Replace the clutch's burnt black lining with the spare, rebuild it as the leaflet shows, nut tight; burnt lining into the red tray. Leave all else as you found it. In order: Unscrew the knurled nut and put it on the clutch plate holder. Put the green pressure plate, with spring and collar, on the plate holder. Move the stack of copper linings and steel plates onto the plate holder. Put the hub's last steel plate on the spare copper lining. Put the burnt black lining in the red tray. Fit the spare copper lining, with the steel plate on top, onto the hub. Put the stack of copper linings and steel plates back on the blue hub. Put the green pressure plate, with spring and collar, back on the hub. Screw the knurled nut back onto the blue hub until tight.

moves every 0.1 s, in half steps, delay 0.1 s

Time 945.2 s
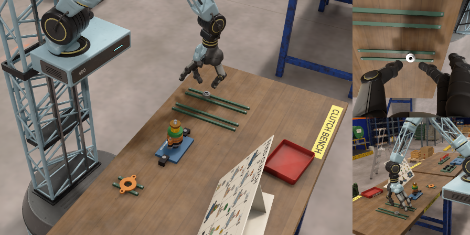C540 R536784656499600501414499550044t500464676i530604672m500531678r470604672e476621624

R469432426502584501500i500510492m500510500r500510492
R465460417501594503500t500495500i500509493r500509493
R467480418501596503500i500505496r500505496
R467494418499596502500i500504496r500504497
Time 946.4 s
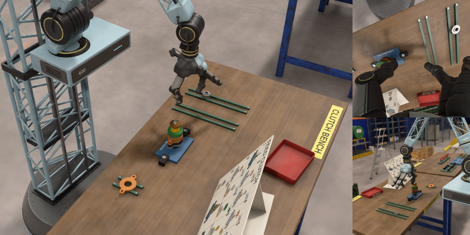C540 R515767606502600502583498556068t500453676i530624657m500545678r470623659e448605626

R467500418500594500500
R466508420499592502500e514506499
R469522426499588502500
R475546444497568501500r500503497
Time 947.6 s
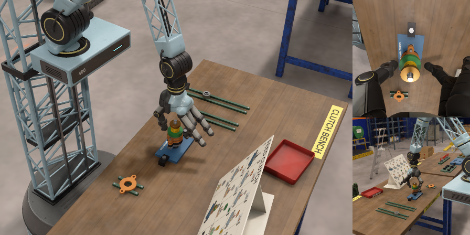C540 R505786579501600499588498453069t500453676i530624657m500545678r470622659e463615616

hold
hold
R497498501t500504500m500497500r500502498
R496496502t500505500m500495500
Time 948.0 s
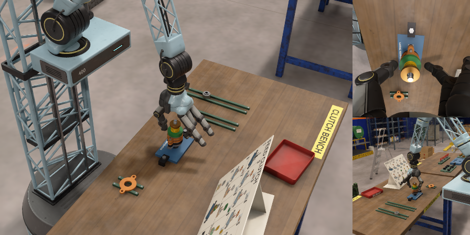C540 R505786579502600499588498453069t500453676i530624657m500545678r470622659e462615616

Rt500505500
Rt500505500m500495500
R500500500t500505500m500495500
Rt500505500m500495500
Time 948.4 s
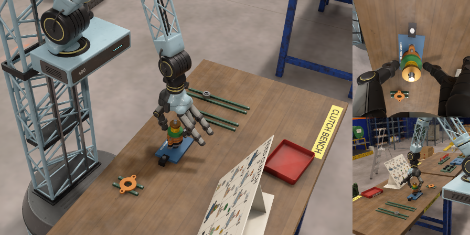C540 R504785580502600499588498453059t500458676i530624657m500540678r470621660e462614616

Rt500505500m500495500
Rt500502500m500497500
Rt500507499i500496504m500489498r500501499
R500498500t500513497i500493506m500480495r500497503
R500488500t500515496i500493506m500478494r500493506
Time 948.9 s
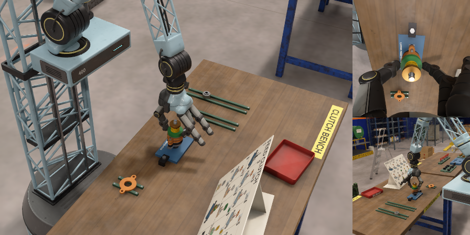C540 R504785580502600499588498453052t500461676i530624658m500537678r470621660e462614616

R500476500t500516496i500492506m500477494r500492506
R500460500t500516496i500492506r500492506
R500446500i500492506r500494504
R500440500502500501500i500492505r500494504
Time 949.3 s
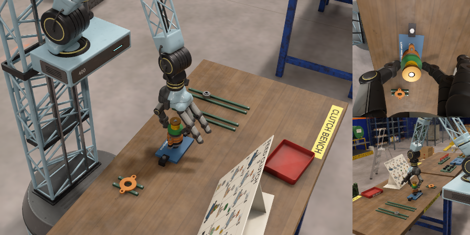C540 R504782580502600499588498453050t500462676i530615665m500536678r470614666e459612619

R501438503i500492505
R504438514i500494504r500495503
R507442535i500494503
R517466570500500500500
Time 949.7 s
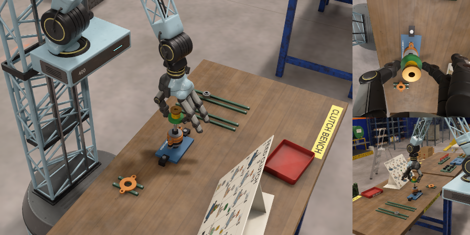C540 R504768581501600499588498453050t500462676i530605672m500536678r470606671e450606625

R524496600i500498501r500497501
R530526615i500496502r500497501
R530544615r500497502
R527556611i500497501r500495502
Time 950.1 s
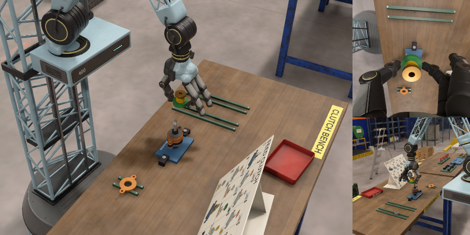C540 R509766600501600499588498453050t500462676i530600674m500536678r470602673e449604634

R524562609
R524566605i500498501r500498501
R523568595i500497501r500497501
R516572567
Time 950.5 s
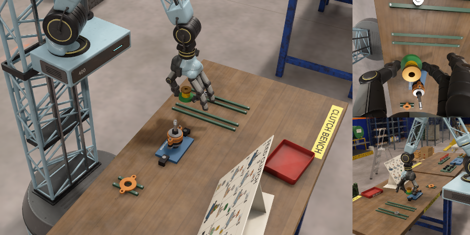C540 R514778621501600499588499453050t500462676i530597675m500536678r470597675e462609642

R507572539
R503558515
R501538503
R500516500
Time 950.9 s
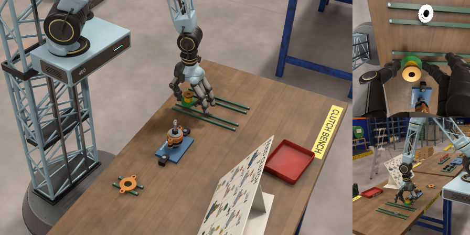C540 R517795634501600499588499453050t500462676i530594677m500536678r470594676e476618645

hold
hold
hold
hold
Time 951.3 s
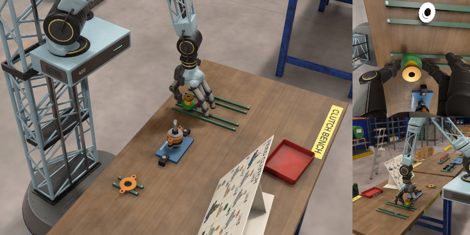C540 R517797634501600499588499453050t500462676i530594677m500536678r470594676e478620644

R496508500
R493518500
R495520501
R497516501
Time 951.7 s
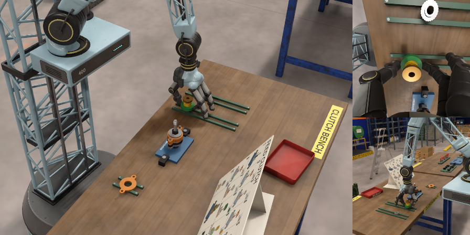C540 R516800634501600499588499453050t500462676i530594677m500536678r470594676e479621644

R498512499
R498508499
R500504500
hold
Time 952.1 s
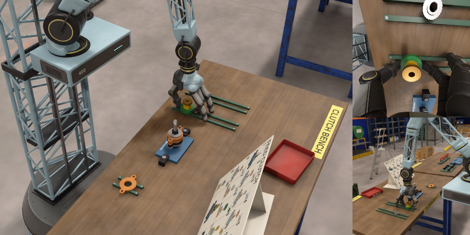C540 R516803634501600499588499453050t500462676i530594677m500536678r470594676e482623643

hold
R498500499500498500500t500508498m500488497
Rt500501500m500499500
Rt500499500m500501500
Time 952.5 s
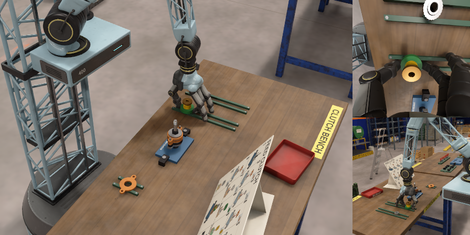C540 R516803634502600499589498454051t500462676i530594677m500536678r470594676e482623643

R500500500
Rt500499500m500501500
R500498500t500499500
R500484500t500495500i500502499m500504500r500502499
R499464497t500491500i500515492m500507500r500515492
R496438491i500517491r500517491
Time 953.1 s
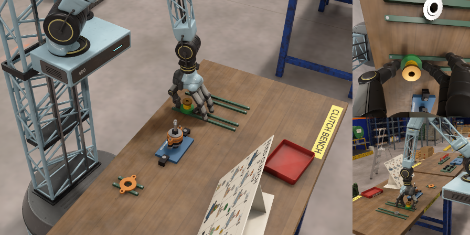C540 R516802634501600499589498454056t500459676i530594676m500539678r470595676e481622643

R495420481t500496500i500516490r500516490
R490416454i500515490r500515490
R484422425i500512491r500512491e424456479
R477446398i500510492r500509493e446472461
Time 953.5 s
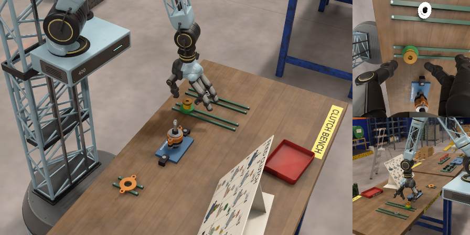C540 R515786629502600499589498454069t500453676i530614665m500545678r470615665e467612643

R473470384
R474490378r500505496
R475496376500502500500
R473498380r500502498
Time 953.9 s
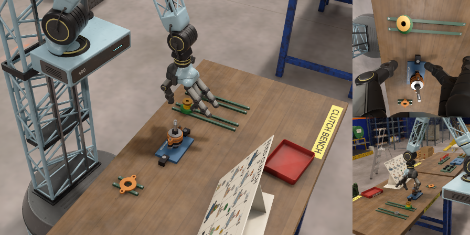C540 R510778609502600500589498454069t500453676i530624658m500545678r470622660e458608632

R474504387
R481528414
R488550449
R496554479
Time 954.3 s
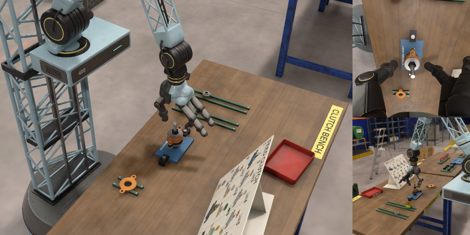C540 R505780583502600500588498453069t500453676i530624657m500545678r470625657e457611618

R499546495
R500536500
R499530502
R499516502
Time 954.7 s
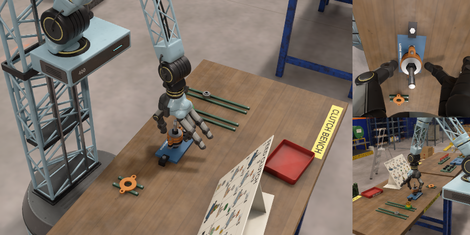C540 R504790580502600500588498453069t500453676i530624657m500545678r470625657e464617611

hold
hold
R500500500
hold
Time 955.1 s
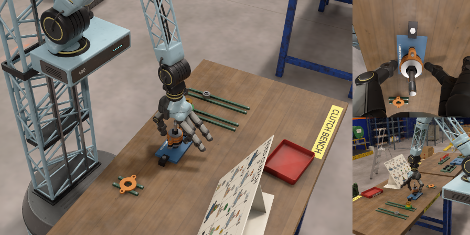C540 R504793580502600499588498453069t500453676i530624657m500545678r470625657e465618610

hold
hold
Rt500504500m500496500
R503500499499498502500t500505500m500495500
Rt500505500m500495500
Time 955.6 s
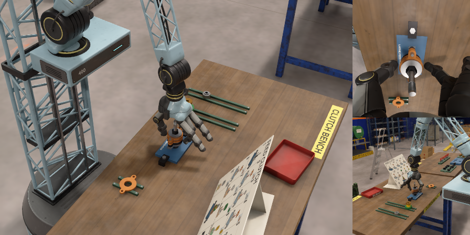C540 R504793580502600499588498453066t500454676i530624657m500543678r470625657e465618610

R502500501500500500500t500505500m500495500
Rt500505500m500495500
Rt500500499m500495500
Rt500499500m500495500
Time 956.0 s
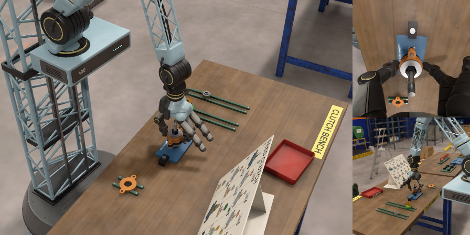C540 R504793580502600499589498454056t500459676i530624657m500538678r470625657e466619611

Rt500504499m500495499r500499501
Rt500511498i500494505m500488497r500495505
R498498499t500517497i500493506m500480494r500493506
R500488500t500516497i500492506m500479494r500492507
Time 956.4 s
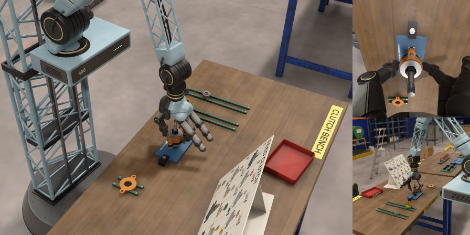C540 R504793580502600499589498454053t500459676i530621660m500536678r470622659e466619611

R500476500t500516497i500492506m500478494r500491507
R500460500i500492506r500493505
R500448500i500492505r500494504
R500442500i500492505m500477494r500496503
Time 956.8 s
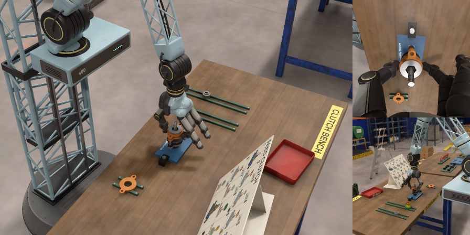C540 R504787580502600499589498454052t500460676i530612667m500536678r470611668e463616613

R500438500i500492505r500496503
R500438500i500492505
R502438501i500492504r500499500
R512438512i500493503
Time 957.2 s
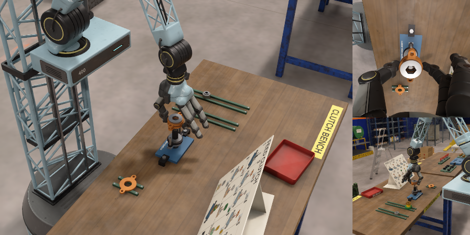C540 R504774580502600499589498454052t500461676i530602673m500536678r470607671e454609619

R526444527
R551468556i500497502r500496502
R573498578i500498501r500493504
R584528586
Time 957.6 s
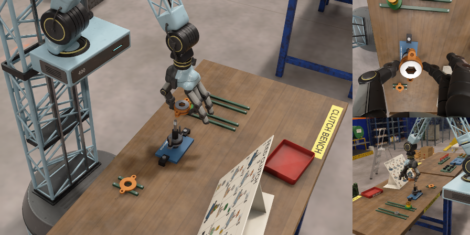C540 R512765588502600499589498454052t500461676i530596676m500536678r470605672e449605627

R582548585r500495502
R578556581
R576562580r500497501
R573566578r500496502
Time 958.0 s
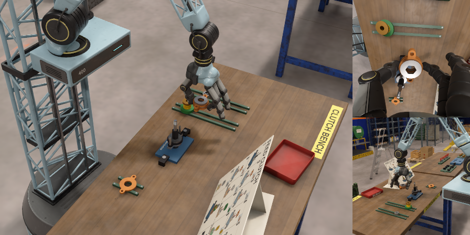C540 R527774604501600499589499454052t500461676i530595676m500536678r470598675e464612632

R565570571
R547572551e568550522
R526570527
R510556511
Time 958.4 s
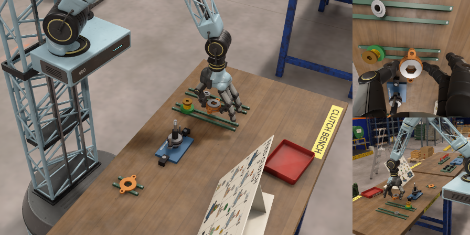C540 R542791620500600499589499454052t500461676i530595676m500536678r470595677e481623638

R502538501
R498518499
hold
hold
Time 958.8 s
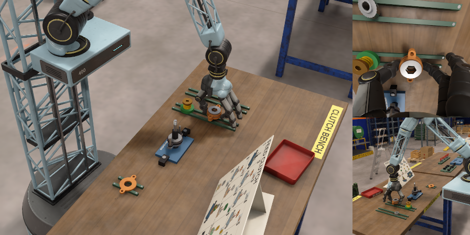C540 R542799621501600499589499454052t500461676i530595676m500536678r470594677e488629637

hold
hold
R501508498
R501518498
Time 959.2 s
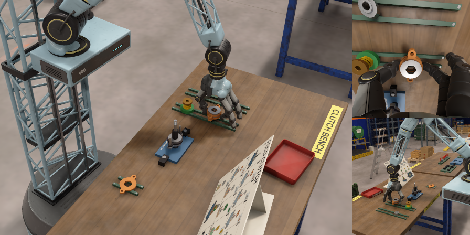C540 R542799621501600499589498454052t500461676i530595676m500536678r470594677e488629637

R501520498
R500514500
R498510499
R498508499
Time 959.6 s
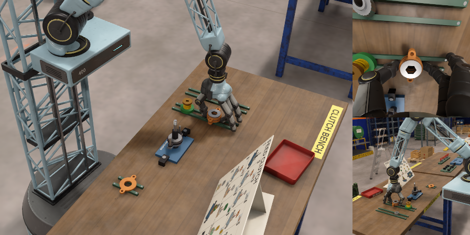C540 R543803620501600499589498454052t500461676i530595676m500536678r470594677e490631636

hold
hold
R498502499500498500500t500511498m500482496
Rt500504499m500494499
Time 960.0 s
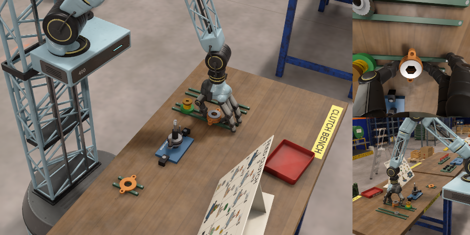C540 R543804620501600499589499454052t500461676i530595676m500536678r470594677e491632636

Rt500499500m500500499
Rm500500499
Rt500499500m500499500
R498500499t500498500m500499500
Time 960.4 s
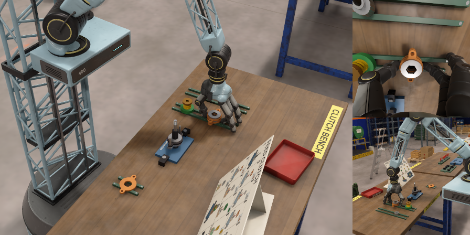C540 R543804620501600500589499454055t500460676i530595676m500539678r470594677e491632636

R498488499t500496500m500502500
R498472499t500491500i500510495m500506500r500510495
R498454499t500490500i500519489m500508499r500517491
R500442500t500495500i500520488m500505500r500523486
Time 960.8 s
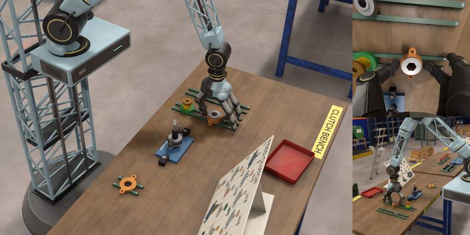C540 R542800620501600499589499454064t500455676i530600674m500542678r470600674e489630636

R500440500t500499500i500518488m500501500
R500444500i500511492r500511492
R500458500i500508494r500506494
R502470501r500505496
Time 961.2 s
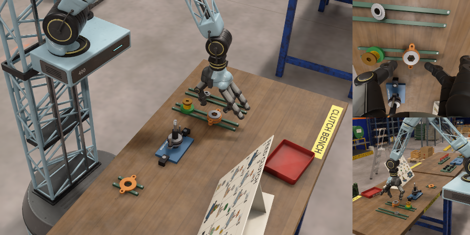C540 R542788620502600499589498454070t500452676i530621660m500545678r470620662e481623638

Rr500505496
R500496500i500501499
hold
hold
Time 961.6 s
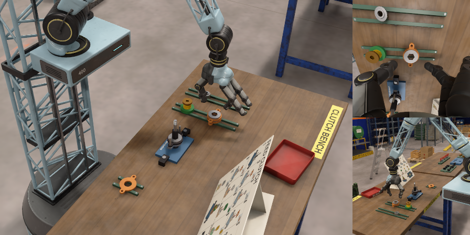C540 R542785620501600499589499454070t500452676i530624657m500545678r470624658e479621639

Rt500498501m500502501
Rt500487504m500513503
Rt500471504m500529503
Rt500462500m500538499
Rm500531497
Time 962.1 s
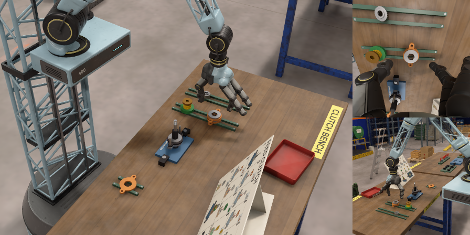C540 R542785620501600499589499454110t500433680i530625657m500566682r470624657e479621639

hold
Rt500489497
Rt500494498
Rt500497499
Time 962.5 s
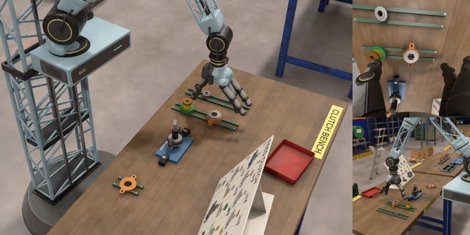C540 R542785620501600499589499454152t500408677i530625657m500590678r470624657e479621639

R494498494t500503500m500497500
R483496481t500507500m500493500
R468494467t500509500m500491500
R457492454t500510499m500490499
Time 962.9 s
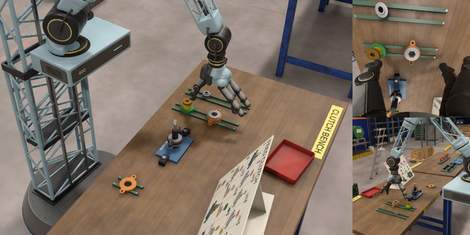C540 R540785618501600499589499454148t500413677i530625657m500585679r470624657e478620638

R450490447t500509499m500490499
R447488443t500508499m500490499
R446490445t500507500m500490500
R446490445t500506500m500490500
